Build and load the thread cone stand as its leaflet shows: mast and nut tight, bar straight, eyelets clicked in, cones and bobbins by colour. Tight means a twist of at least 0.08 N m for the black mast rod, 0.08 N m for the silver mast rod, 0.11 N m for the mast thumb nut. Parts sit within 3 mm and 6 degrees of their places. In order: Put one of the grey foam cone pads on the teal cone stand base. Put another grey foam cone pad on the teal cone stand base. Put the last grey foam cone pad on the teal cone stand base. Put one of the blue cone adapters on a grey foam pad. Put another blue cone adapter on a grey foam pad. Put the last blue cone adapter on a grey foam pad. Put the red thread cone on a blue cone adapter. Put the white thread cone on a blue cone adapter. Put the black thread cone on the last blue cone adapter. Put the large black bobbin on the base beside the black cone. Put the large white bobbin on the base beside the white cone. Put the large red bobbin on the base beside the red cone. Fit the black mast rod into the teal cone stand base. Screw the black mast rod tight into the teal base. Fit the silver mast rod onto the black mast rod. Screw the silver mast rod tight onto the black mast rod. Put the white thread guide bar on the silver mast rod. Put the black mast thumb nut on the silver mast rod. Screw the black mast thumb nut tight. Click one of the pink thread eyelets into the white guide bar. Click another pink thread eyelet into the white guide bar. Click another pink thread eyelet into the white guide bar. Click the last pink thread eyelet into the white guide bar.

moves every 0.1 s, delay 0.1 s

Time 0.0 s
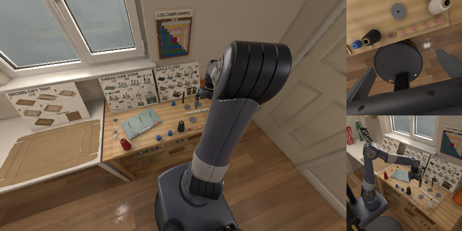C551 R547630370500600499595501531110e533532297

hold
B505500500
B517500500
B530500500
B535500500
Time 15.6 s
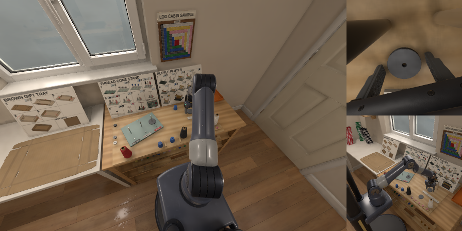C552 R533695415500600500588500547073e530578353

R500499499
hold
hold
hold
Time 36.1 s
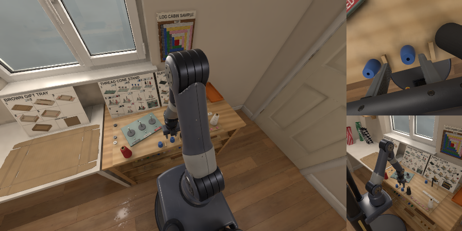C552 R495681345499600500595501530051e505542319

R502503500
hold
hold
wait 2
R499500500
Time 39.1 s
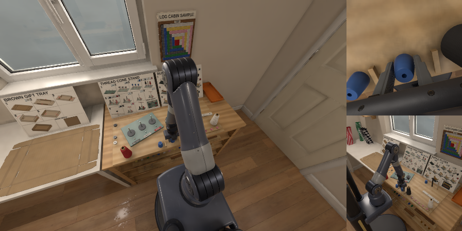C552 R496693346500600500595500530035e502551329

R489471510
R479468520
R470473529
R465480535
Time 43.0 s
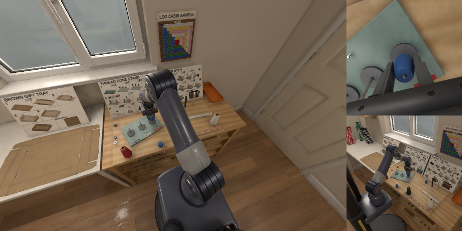C552 R455686386500600500595500530034e486566335

R501512499
R501507500
hold
hold
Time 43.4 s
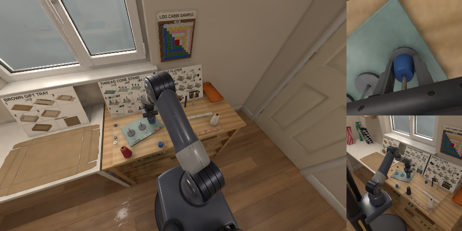C552 R455689386500600500595500530034e485568337

R501499499
hold
hold
hold
R501499500500500500513
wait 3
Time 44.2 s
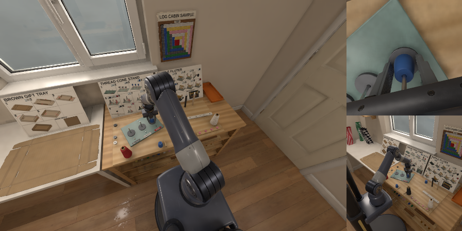C552 R455689386500600500595500530047e485568337

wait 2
R501490499
R501479499
R502464499
R505456502
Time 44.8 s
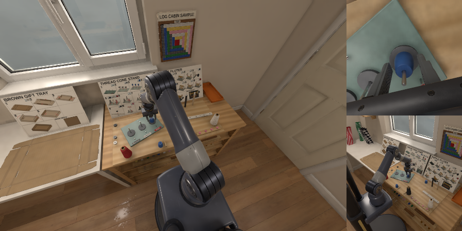C551 R456679388500600500595500531047e489558336

R519463513
R533478524
R540495530
R543505533500500500503
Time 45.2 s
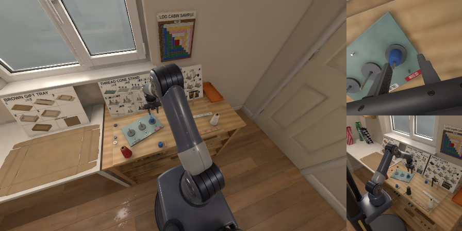C552 R463670392500600500595500530047e493558333

R544510533
R544511533501500499500
R544511533
R543510533
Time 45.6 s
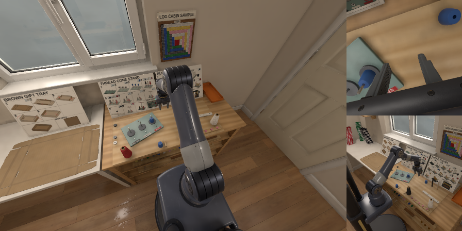C552 R484675408500600500595500530050e504566344

R542510531
R538511528
R525513518
R513515509
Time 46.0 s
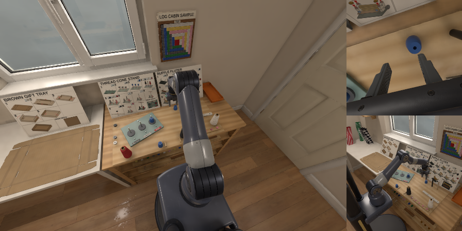C551 R500675422500600500595500531050e513569352

R504509503
hold
hold
hold
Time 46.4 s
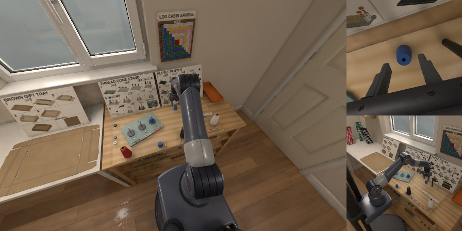C551 R503679425500600500595500531050e514574354

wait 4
R500507500
R500515501
R500520500
R500521500
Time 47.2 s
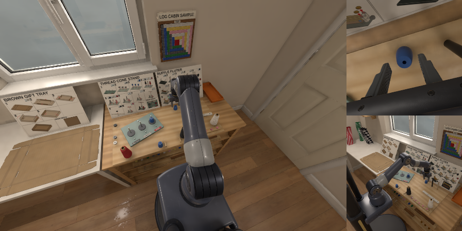C552 R502687423500600500595500530050e512580353

R500517499
R500511499
hold
hold
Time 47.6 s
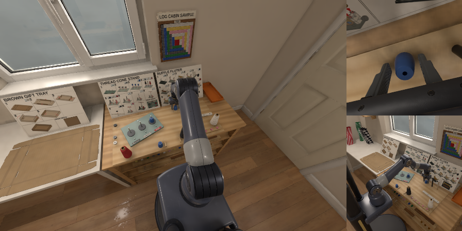C551 R503690425500600500595500531050e514581357

hold
hold
R501500500500500500476
hold
R500499499
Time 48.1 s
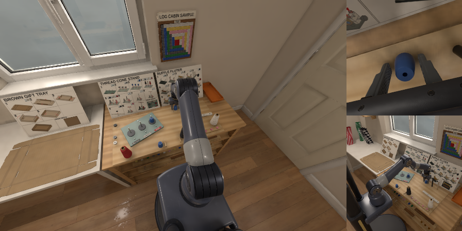C551 R503690425500600500595500531046e514581358

hold
R500499499
hold
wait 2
R501489499
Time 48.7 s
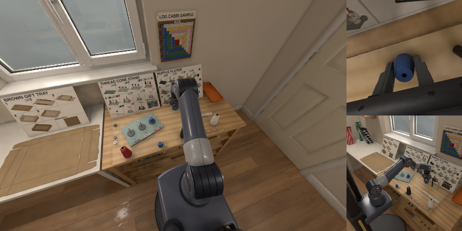C551 R503690425500600500595500531035e513581358

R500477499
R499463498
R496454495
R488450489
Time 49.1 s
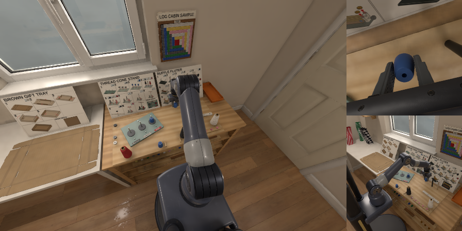C551 R502676425500600501595500531035e514571353

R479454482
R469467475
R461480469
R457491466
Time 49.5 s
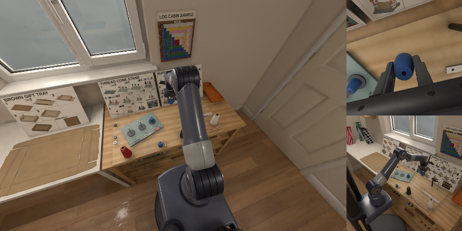C552 R488665412500600501595500530026e506563341

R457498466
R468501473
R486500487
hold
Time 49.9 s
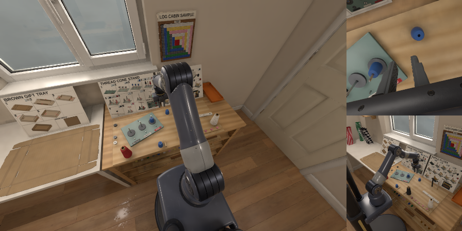C552 R475665402501600500595499530026e500558336

hold
R505504503500500500505
R509510507500500500515
R514517511
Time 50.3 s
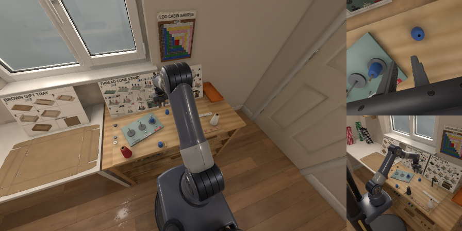C552 R476667403501600500595499530026e500559336

R517522514500500500524
R517526515
R516526513500500501500
R510522508
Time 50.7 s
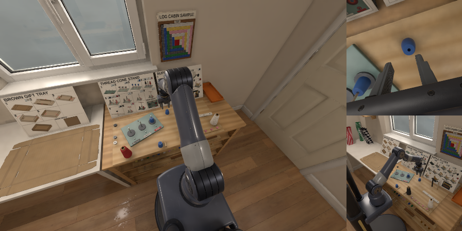C552 R483677409500600500595500530046e502566343

R505515503
R501508500
hold
hold
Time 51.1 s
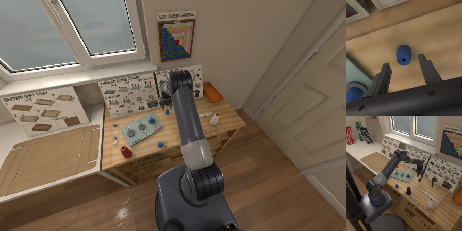C551 R485679413500600500595500531050e505567349

hold
R501506500
R500514500
R500520500
R500521500
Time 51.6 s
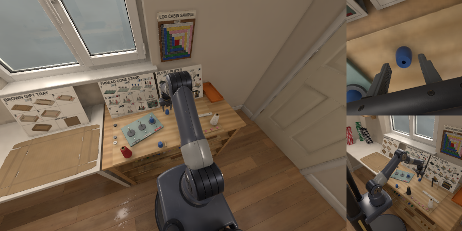C552 R484687411500600500595500530050e502575348

R501517500
R501511499
R501504499
hold
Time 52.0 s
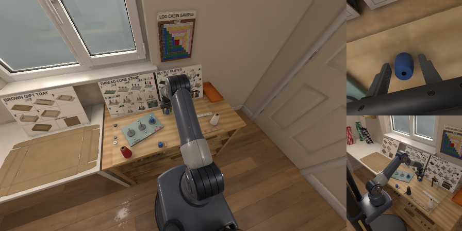C551 R485690413500600500595500531050e504574352

hold
hold
R500499500501500500476
hold
hold
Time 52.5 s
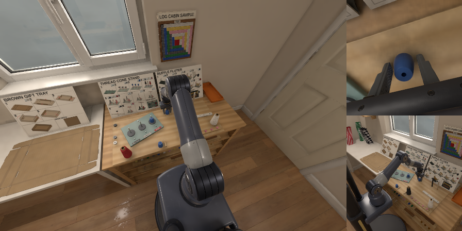C551 R485690413500600501595500531041e503574352

hold
hold
hold
R501500499500500500492
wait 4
R500489499
R500477498
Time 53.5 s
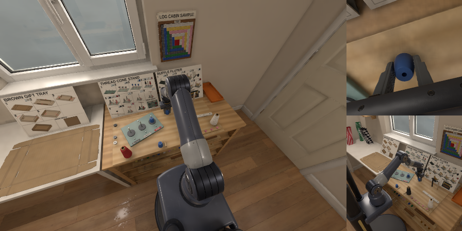C552 R485694411500600501595500530034e502578350

R499461498
R496451495
R486449488
R476456480
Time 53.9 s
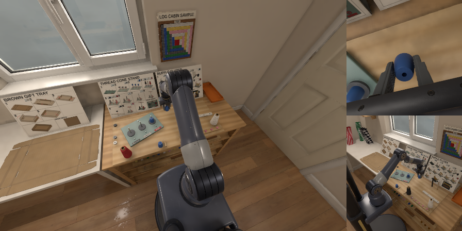C551 R484672411500600501595500531034e504560344

R467470472
R460482466499500500500
R456493463
R456499463499500500500
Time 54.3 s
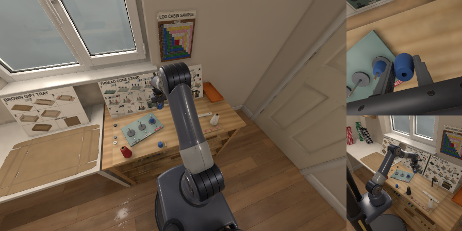C552 R467665397500600500595500530034e495557332

R456502463
R456502463
R457502464
R462502468
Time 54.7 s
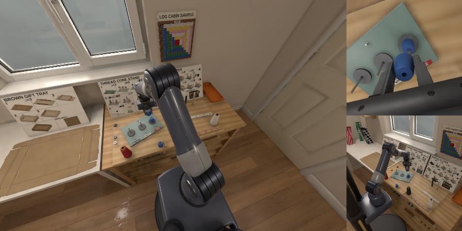C552 R450666383501600500595499530034e487555326

R472507476
R485510487
R495507495
R500502498
